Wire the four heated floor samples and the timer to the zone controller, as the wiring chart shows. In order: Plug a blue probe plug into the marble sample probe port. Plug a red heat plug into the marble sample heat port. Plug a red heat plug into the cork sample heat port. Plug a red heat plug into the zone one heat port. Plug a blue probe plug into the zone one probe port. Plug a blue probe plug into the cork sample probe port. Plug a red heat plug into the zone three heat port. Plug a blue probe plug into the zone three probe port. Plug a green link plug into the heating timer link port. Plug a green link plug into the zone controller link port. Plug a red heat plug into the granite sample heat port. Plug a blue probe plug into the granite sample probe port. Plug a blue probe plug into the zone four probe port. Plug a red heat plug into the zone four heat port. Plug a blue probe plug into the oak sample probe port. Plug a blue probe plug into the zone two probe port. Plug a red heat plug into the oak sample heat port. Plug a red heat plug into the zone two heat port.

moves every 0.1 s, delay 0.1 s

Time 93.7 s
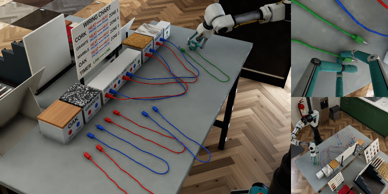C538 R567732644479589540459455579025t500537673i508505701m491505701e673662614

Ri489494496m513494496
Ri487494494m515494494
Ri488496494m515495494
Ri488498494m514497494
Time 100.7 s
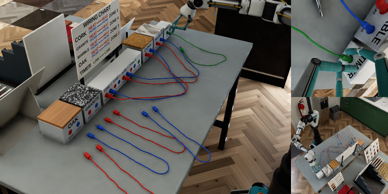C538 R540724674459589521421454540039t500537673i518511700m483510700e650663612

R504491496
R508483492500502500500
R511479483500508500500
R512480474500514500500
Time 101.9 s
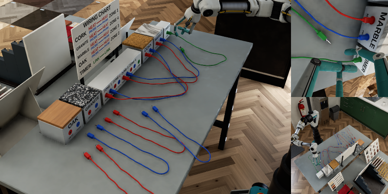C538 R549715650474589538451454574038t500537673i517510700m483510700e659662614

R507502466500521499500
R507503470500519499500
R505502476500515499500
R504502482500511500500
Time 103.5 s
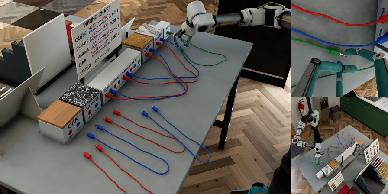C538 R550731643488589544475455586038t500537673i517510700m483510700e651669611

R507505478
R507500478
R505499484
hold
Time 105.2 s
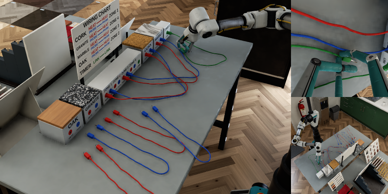C538 R552732636487589544476454586022t500537673i507502700m493502700e653670611

Ri483499493m516500494
Ri482500493m517501494
R501498499
R501491499
R500482498500499500500
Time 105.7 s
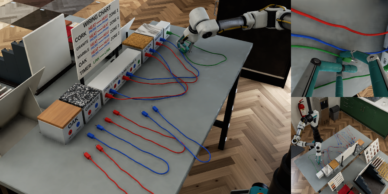C538 R552732636487589544475455586022t500537673i507504700m493503700e653671611

R496470493500496500500e498489503
R491463487500492500500e496487503
R483466477500487500500e492490501
R476474469500482500500e488495499
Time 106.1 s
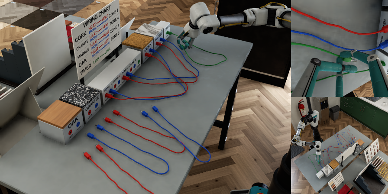C538 R551725634486589543472455585022t500537673i507504700m493504700e652668612

R470484461500480500500e483499497
R466490458500479500500
R464494456500479500500
R463496455500478500500
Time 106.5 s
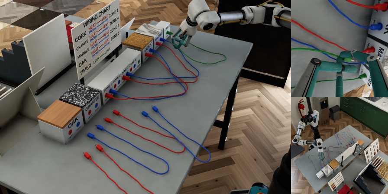C538 R539718620475589538451455575022t500537673i507504700m493504700e644667610

R463498454500478500500
R464500455500478500500
R464502456500479501500e475504490
R464505458500480501500e476504490
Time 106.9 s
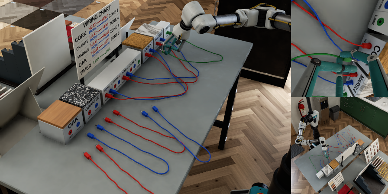C538 R525718605467589530433455559022t500537673i507504700m493504700e635669607

R468510463500482501500
R472515470500484500500
R477514483500489501500
R482510493500494501500
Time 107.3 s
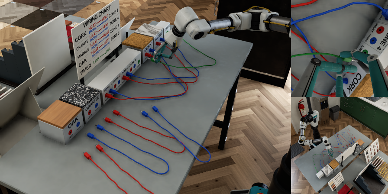C538 R514721593461589523423455545022t500537673i507504700m493504700e629670604

R489505499
R495501500
hold
hold
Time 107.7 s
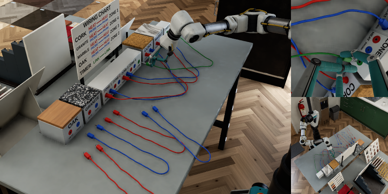C538 R509724592459589521421454541022t500537673i507504700m493504700e626672602

hold
R497498500
R493498502
R491498503
R491499503
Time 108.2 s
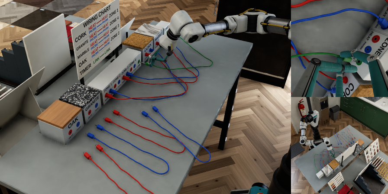C538 R508724592459589521421454541022t500537673i507504700m493504700e624672601

hold
hold
R500498500
hold
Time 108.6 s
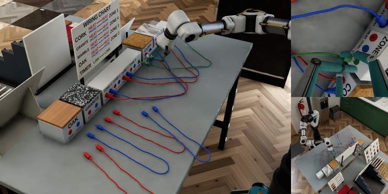C538 R506724593459589521421454541022t500537673i507504700m493504700e623672601

hold
R496498501
R492497503
R488497505
R487496506
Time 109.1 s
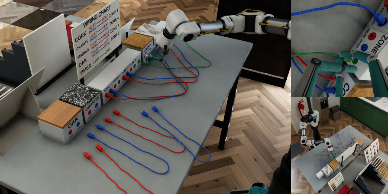C538 R504724594460589521421455541021t500537673i507502699m493502699e621672600

R486496507501500501500
R486496507
R485495507i498505502m502505502
R485496508i497513503m503513503
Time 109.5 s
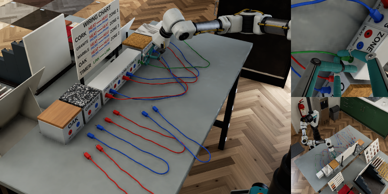C538 R500723596460589521421455541024t500537673i507494697m493494697e618671598

R487497506i499517505m501517505
Ri501518505m499518504
Ri502519504m498519504
Ri504520504m496520503
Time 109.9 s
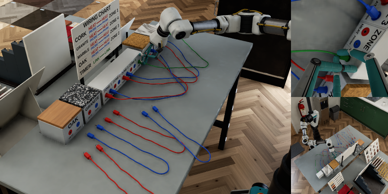C538 R498723597460589521421455541024t500537673i508495700m492495700e617671597

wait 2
R498498501
R502499499e506498504
R505499498
R506499497
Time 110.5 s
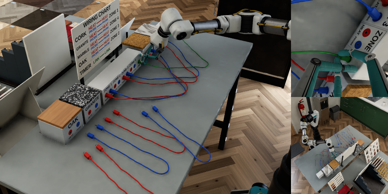C538 R499724597460589521421455541023t500537673i508500700m491501700e617671598

Ri496502498m504502499
R501498499i494500496m508499498
Ri493499496m510496497
Ri491498495m512496496
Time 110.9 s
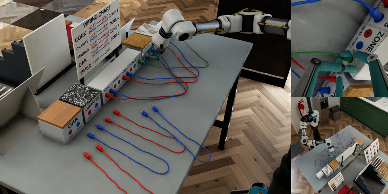C538 R500724596459589521421454541023t500537673i508504699m493504700e619671599

R501498498i489498496m512496496
Ri487497496m513496495
hold
R502499497
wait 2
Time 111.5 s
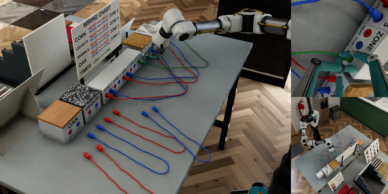C538 R500724596459589521421453541022t500537673i506504699m494503700e619671599

hold
Ri509505499m491505499
Ri508504498m492504498
Ri508504498m492504498
Ri508504501m491505501
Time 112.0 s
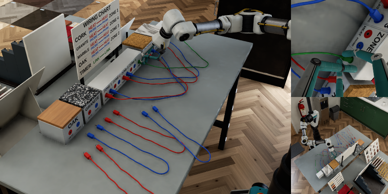C538 R500724596459589521421454541033t500537673i514508697m487507698e620671599

Ri504502502m495503501
Rm498502501
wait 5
R500499499
hold
hold
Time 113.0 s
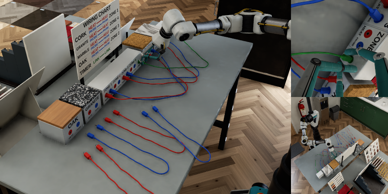C538 R500724596459589521421454541039t500537673i518510699m483510699e619671599

hold
R503493498
R506486496
R511479494
R514477492
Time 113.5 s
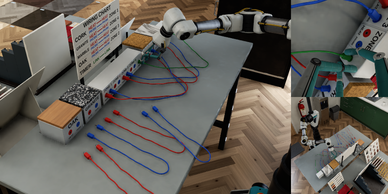C538 R502720595459588521421453541039t500537673i518510699m483510699e620670600

R514479492
R512484493
R507490495
hold
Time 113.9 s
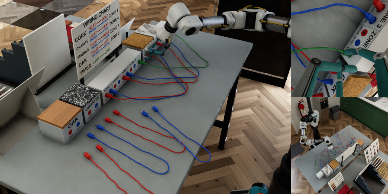C538 R506715593459588521421453541039t500537673i518510699m483510699e623668602

hold
R501498499
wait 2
B501506500
B502516500
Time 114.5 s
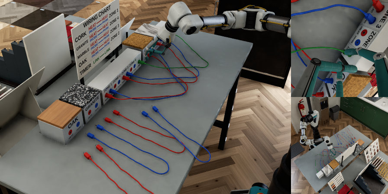C538 R506715593459589521421454541039t500537673i518510699m483510699e622668601

B503528500
B504539499
B505548499
B506555500
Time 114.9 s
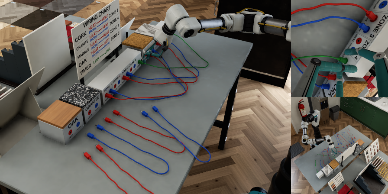C538 R500715582459589521421454541039t500537673i518510699m483510699e614668586

B506560500
B507563499
B507564499
B507563500
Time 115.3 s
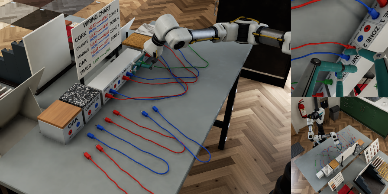C538 R489714560459589522421454541039t500537673i518510699m483510699e605668568

B506561500
B506557499
B506551499
B505542500
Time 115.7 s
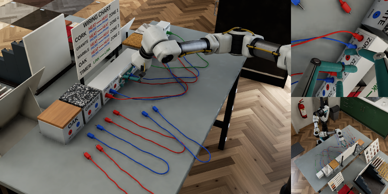C538 R476714534459589522421454541039t500537673i518510699m483510699e591668540

B503532500
B502522500
B501510500
hold
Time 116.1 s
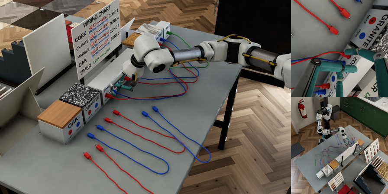C538 R470714522459589522421454541039t500537673i518510699m483510699e587668531

hold
hold
hold
hold
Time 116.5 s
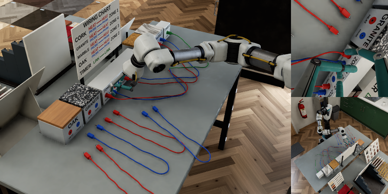C538 R470715524459589521422454541039t500537673i518510699m483510699e587668531

R498496487501501500500 B500500500
R497496479500502500500
R494496465500504500500
R492498455500505499500
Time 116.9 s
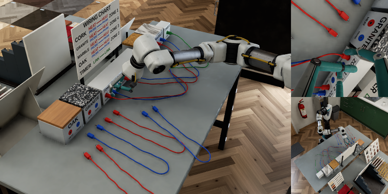C538 R469714520459589522422454542039t500537673i518510699m483510699e584668529

R491502448500506499500
R491506449500506499500
R493508458500505500500e478506482
R496507470500504500500
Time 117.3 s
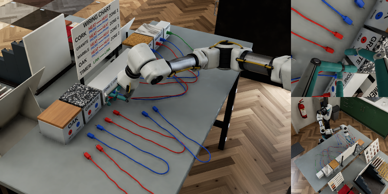C538 R466716503462589525425455548039t500537673i518510699m483510699e574671522

R498503483
hold
hold
hold
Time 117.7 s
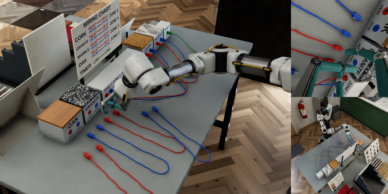C538 R465717497462589526426454550039t500537673i518510699m483510699e572672520

R501506499
R501513499500499500500
R501523500
R501527500
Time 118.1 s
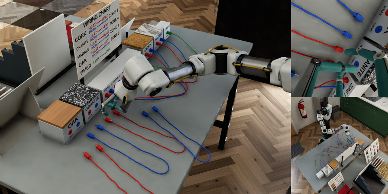C538 R465721498462589525426455549039t500537673i518510699m483510699e573674520

R501527500
R501522500
R501518499
R501514499
